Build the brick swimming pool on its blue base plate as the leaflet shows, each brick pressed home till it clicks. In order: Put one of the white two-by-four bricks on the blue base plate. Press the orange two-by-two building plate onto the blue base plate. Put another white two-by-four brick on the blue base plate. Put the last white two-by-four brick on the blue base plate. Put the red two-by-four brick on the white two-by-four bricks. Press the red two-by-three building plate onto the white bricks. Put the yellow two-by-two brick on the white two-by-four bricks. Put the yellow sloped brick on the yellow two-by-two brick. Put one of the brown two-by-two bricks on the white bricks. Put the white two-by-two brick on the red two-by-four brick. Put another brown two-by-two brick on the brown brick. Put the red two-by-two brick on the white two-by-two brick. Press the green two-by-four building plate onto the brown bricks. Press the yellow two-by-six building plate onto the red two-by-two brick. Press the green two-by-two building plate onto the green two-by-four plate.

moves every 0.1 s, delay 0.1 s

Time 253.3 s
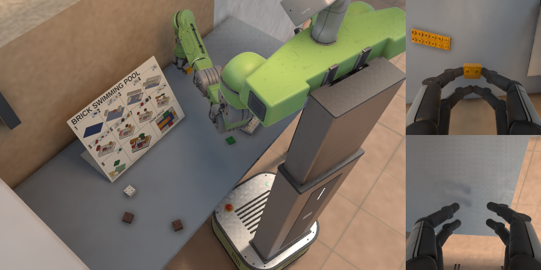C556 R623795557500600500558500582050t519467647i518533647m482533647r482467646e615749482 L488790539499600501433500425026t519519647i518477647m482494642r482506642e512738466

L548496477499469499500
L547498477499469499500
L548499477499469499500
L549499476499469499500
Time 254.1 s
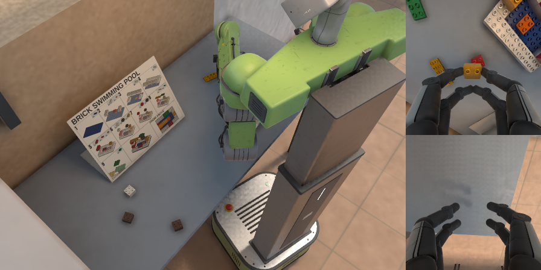C556 R623795557500600500558500582050t519467647i518533647m482533647r482467646e615749482 L530789519499600501521501402026t519519647i518477647m482494642r482506642e530739443

L548503476500469499500
L548505476499469499500
L547507477499469499500
L542508480500473499500
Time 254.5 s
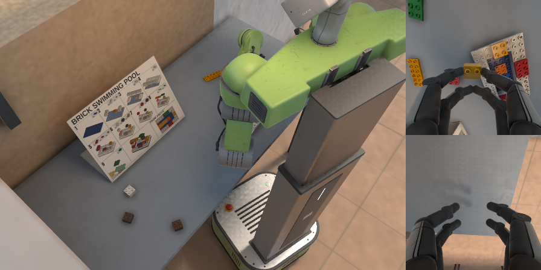C556 R622795557500600500558500582050t519467647i518533647m482533647r482467646e615750482 L551791509499600500563501422026t519519647i518477647m482494642r482506642e535742435

L534508483500478499500
L524506487500484499500
L516504491500489499500
L508502495
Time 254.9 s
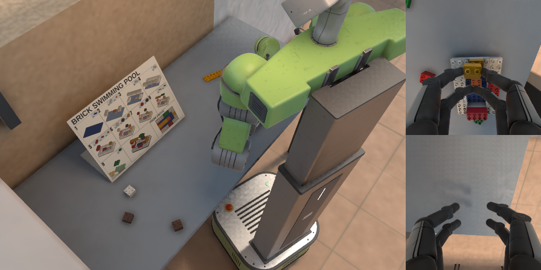C556 R622795557500600500558500582050t519467647i518533647m482533647r482467646e615750482 L562794504499600501581501441026t519519647i518477647m482494642r482506642e537743432

hold
L500499499500500499500
hold
L499500498t500480492i500530488m500515493r500485493
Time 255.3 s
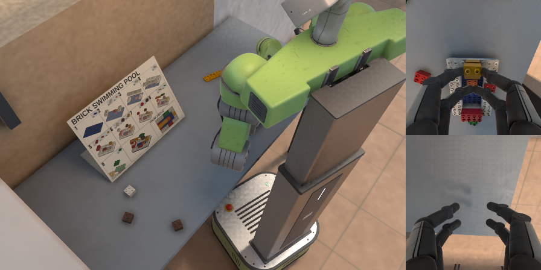C556 R622795557500600500558500582050t519467647i518533647m482533647r482467646e615750482 L563794504500600500582500442026t519519647i518477647m482494642r482506642e537743432

Re500499500 L499502498t500470484i500543476m500527482r500473482e500506501
L500504499t500466481i500548471m500532477r500468477e501508501
Re500499500 L500503499e501505501
L500500499500499500500m500531478
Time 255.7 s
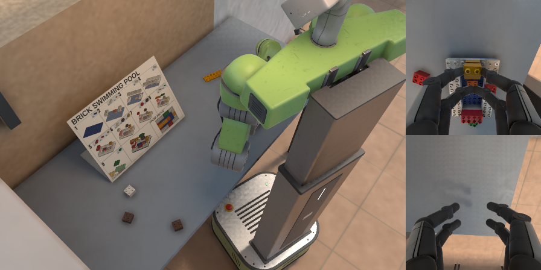C556 R622795557500600500558500582050t519467647i518533647m482533647r482467646e615749482 L563795504500600500581500442024t519518646i518477646m482495642r482505642e537745432

Lt500467482r500469478
hold
R500499499
L500501498500501500500
L500502498
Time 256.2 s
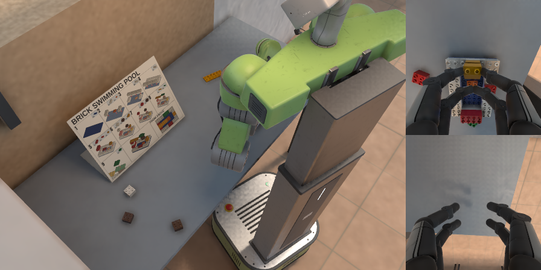C556 R622795557500600500558500582050t519467647i518533647m482533647r482467646e615749482 L563795503500600500582500442024t519518646i518477646m482495642r482505642e537745432

L500502499
L500503499
L499505498
L499507498i500547472
